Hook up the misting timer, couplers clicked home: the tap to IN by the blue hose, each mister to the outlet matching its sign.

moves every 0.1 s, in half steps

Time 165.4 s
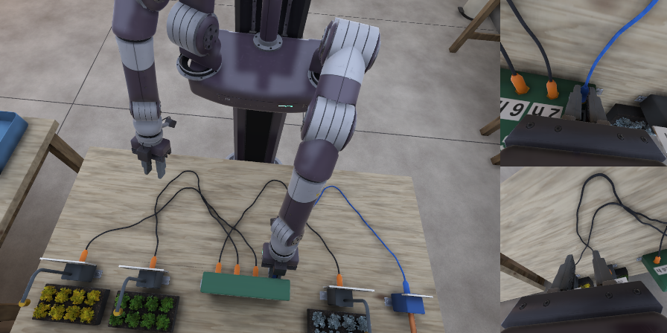C563 R436690333490594467596500471034e455571373 L529714262497593464600500492014e542603319

hold
hold
L498496468
L498496466
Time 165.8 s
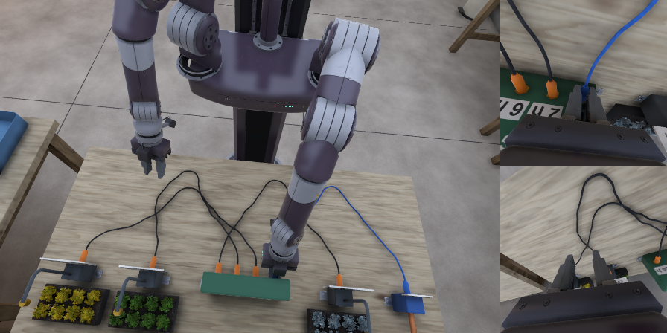C563 R436690333490594467596500471034e455571373 L529714262497593464600500492014e542603319

hold
hold
L499496480
L502498496
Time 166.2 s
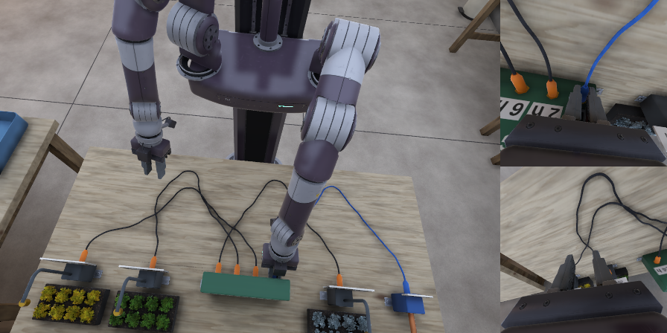C563 R436690333490594467596500471034e455571373 L529714262497593463600500492014e542603319

L502498502
L502498508
L502498506
L502498502500500500520
